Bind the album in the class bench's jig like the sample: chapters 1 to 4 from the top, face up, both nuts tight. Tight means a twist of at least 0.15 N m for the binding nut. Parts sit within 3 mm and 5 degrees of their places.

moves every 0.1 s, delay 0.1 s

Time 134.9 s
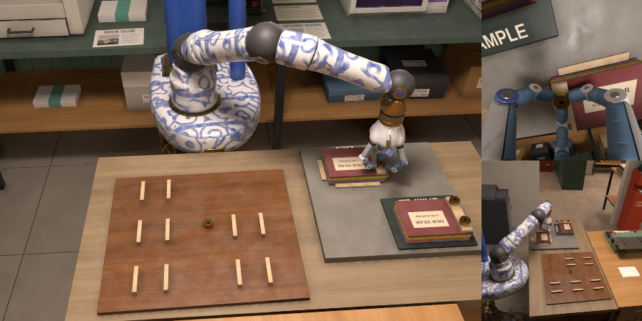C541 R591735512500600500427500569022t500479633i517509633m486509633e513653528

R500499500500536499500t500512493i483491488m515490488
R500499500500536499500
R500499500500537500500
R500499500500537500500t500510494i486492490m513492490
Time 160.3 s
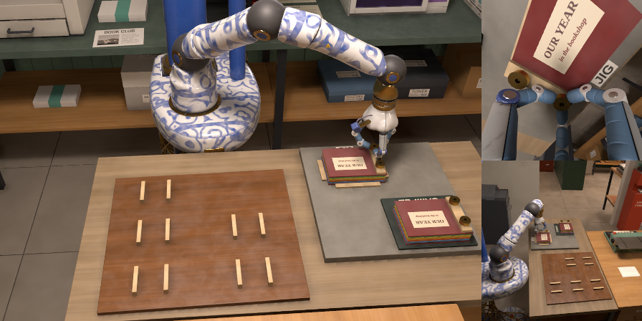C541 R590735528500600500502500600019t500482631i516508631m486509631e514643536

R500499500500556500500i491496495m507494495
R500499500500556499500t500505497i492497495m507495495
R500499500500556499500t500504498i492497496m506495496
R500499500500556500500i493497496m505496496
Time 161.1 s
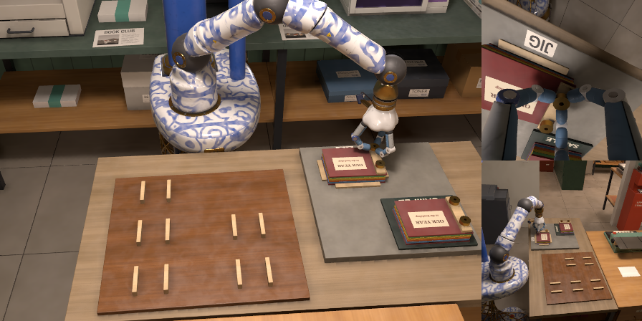C541 R590735528500600500599500485020t500482632i516508632m485509632e518639548

R500500500500555500500
R500500500500556499500m505497497
R500499500500556499500
R500499500500555500500i495498497
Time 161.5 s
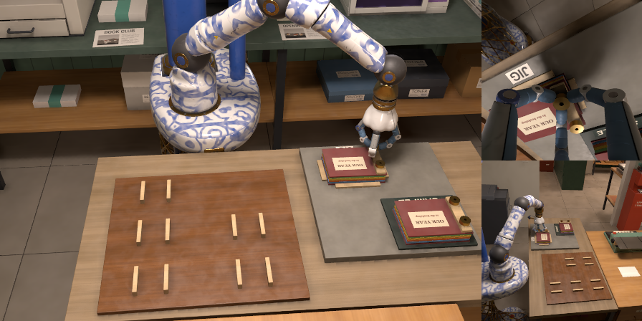C541 R590735528500600500555500416020t500482632i516508632m485509632e520638553

R500499500500555500500
R500500500500556499500
R500500500500555499500
R500499500500555500500
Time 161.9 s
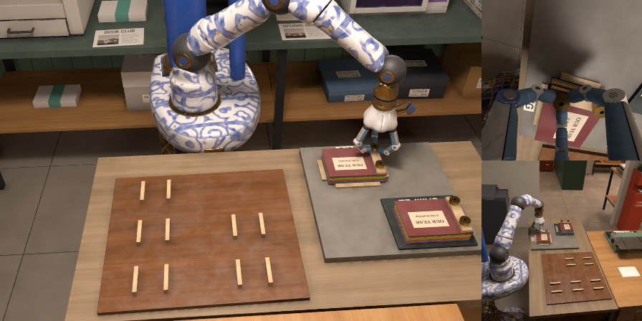C541 R590735528500600500484500401020t500482632i516508632m485509632e523637558

R500499500500556500500
R500499500499556500500
R500499500500555500500
R500499500500555499500
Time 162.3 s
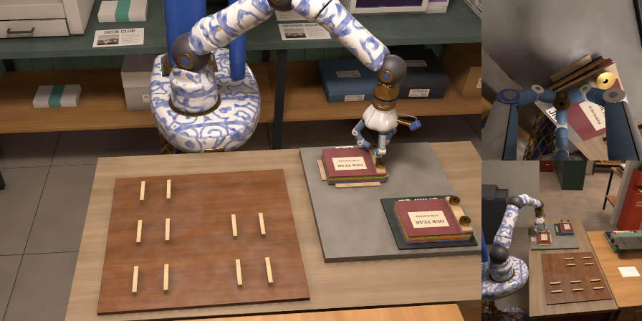C541 R590735528500600500415500447020t500482632i516508632m485509632e525638564

R500499500500555499500t500503498m504495496
R500499500500552500500
R500499500500532500500
R500499500500511500500
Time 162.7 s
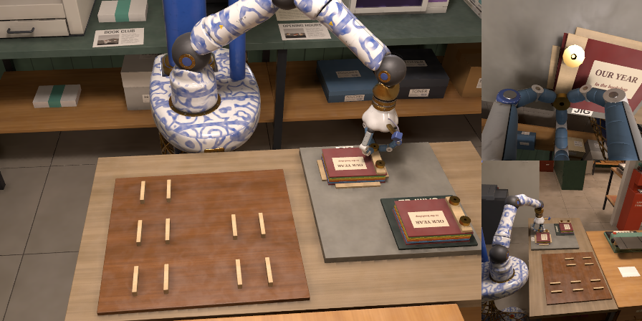C541 R590735528500600500403500525020t500482632i516509632m484509632e528639569

hold
Rt500502499i497498498m503497498
Ri497499498m503498498
R500499500500498500500t500501500i499500500m501499500
R500500500500494500500t500499500i500501500m499500500
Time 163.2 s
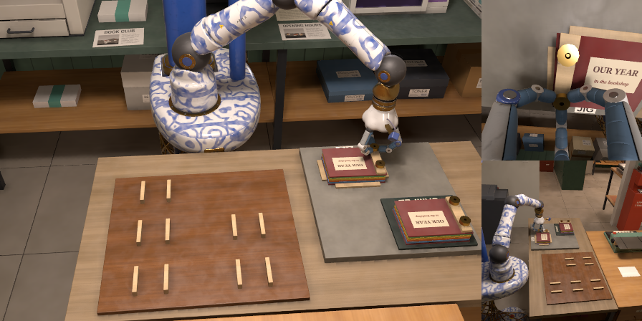C541 R590735528500600500406500535021t500482632i516509632m484509632e528639569

R500500500500484500500i501500500m499500500
R500500500500472501500t500498499i502500499m498501499
R499500500499458501500t500497499i502500499
R499500500500447500500t500496500i504502500m496502500
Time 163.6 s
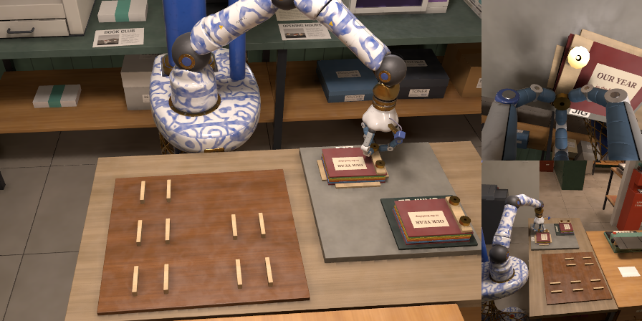C541 R590735528500600500401500511024t500480632i518510633m482509632e527639568

R499499500500443500500i503502500m497502500
R500499500500442500500t500498501
R500500500500443501500i501501500m499501500
R500500500500443501500
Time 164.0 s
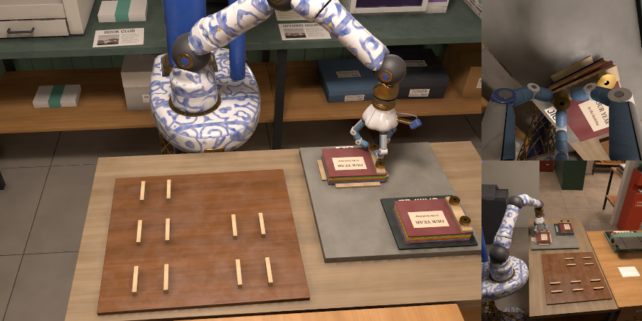C541 R590735528500600500425500433031t500476632i521511632m479511632e524638563

R500500500500443500500t500499500
R500500500500442500500
R500500500500442501500
R500500500500443501500
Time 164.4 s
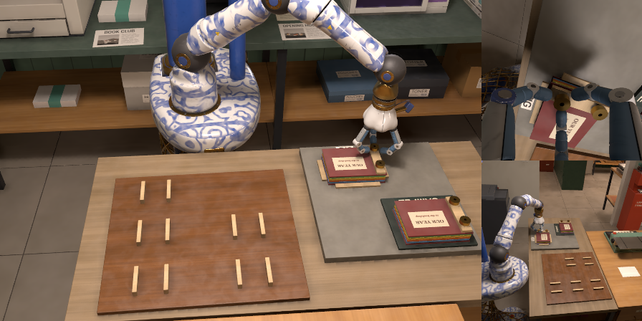C541 R590735528500600499503499400033t500475632i521512632m479512632e522637557

R500500500501443501500
R499500500501443501500
R500500500500442500500
R500500500500442500500
